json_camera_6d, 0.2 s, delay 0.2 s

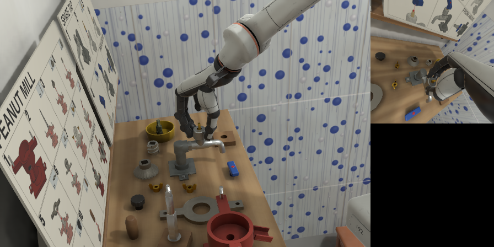R 37 19 1103, 9 87 48, -78 -24 58, 27, tips 21 41 177, 34 89 178, 9 90 178, -14 60 80, -31 59 72. Base. Camera 668, -9 -87 -49
{"arm": {"position": [0.037, 0.019, 1.103], "rotation": [-0.619, 0.426, -0.659, -0.780, -0.242, 0.577], "gripper": 0.027, "thumb": [0.021, 0.041, 0.177], "index": [0.034, 0.089, 0.178], "middle": [0.009, 0.090, 0.178], "ring": [-0.014, 0.060, 0.080], "little": [-0.031, 0.059, 0.072]}, "base": [0.000, 0.000, 0.000]}

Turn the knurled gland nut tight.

{"arm": {"position": [0.037, 0.019, 1.101], "rotation": [-0.758, 0.377, -0.532, -0.645, -0.319, 0.694], "gripper": 0.012, "thumb": [0.022, 0.050, 0.175], "index": [0.033, 0.084, 0.176], "middle": [0.009, 0.084, 0.175], "ring": [-0.015, 0.062, 0.079], "little": [-0.031, 0.059, 0.072]}, "base": [0.000, 0.000, 0.000]}
